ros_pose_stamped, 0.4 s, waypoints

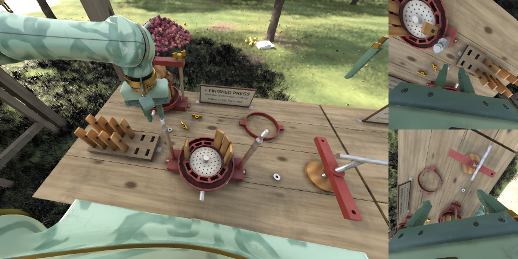R 471 -384 1172, 0 1 -100, -83 -56 0, 110. L 397 176 1048, 0 -1 -100, -26 97 -1, 26. Base. Head 9 54. Camera 138 11 1368, 58 9 -81, 15 -99 0
right_pose: {position: {x: 0.4707, y: -0.3835, z: 1.1722}, orientation: {x: -0.884, y: 0.467, z: 0.003, w: 0.002}}
right_gripper: {position: 0.1100}
left_pose: {position: {x: 0.3975, y: 0.1755, z: 1.0479}, orientation: {x: 0.132, y: -0.991, z: 0.003, w: 0.001}}
left_gripper: {position: 0.0261}
base: {forward: 0.0000, left: 0.0000, turn_left: 0.000}
head: {pan: 0.152, tilt: 0.941}

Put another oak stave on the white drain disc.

right_pose: {position: {x: 0.4706, y: -0.3839, z: 1.1721}, orientation: {x: -0.884, y: 0.467, z: 0.002, w: 0.001}}
left_pose: {position: {x: 0.3714, y: 0.3222, z: 1.0135}, orientation: {x: 0.038, y: -0.999, z: -0.002, w: 0.003}}
head: {pan: 0.149, tilt: 0.942}
